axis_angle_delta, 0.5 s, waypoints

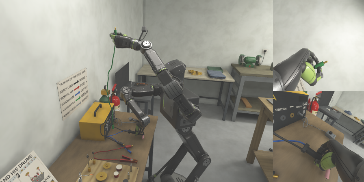R 315 -100 52, 23 -8 -97, -33 -94 0, 13, tips 15 33 124, 20 61 125, 4 60 125, -13 61 121, -27 59 109. L 478 -55 841, 31 -91 29, -95 -32 1, 2, tips 18 -33 107, 19 -55 108, 7 -45 62, -10 -43 56, -22 -42 51. Base. Camera 706 1107 947, -28 -88 -38, -95 30 1

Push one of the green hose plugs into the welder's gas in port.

right position: -1.3 2.8 -2.6; rotation: 0.22 0.68 -0.70 9.1; gripper: 0.0; thumb: 0.3 3.0 -1.3; index: 0.0 -1.8 -0.7; middle: 0.0 -0.6 -0.3; ring: 0.1 -0.5 -0.2; little: 0.0 0.0 0.0
left position: -0.1 0.1 0.0; gripper: 0.0; thumb: 0.3 -2.1 -1.6; index: 0.6 2.5 -2.0; middle: 0.0 0.0 0.1; ring: 0.0 0.0 0.0; little: 0.1 0.1 0.0
base: 0.0 0.0 0.0
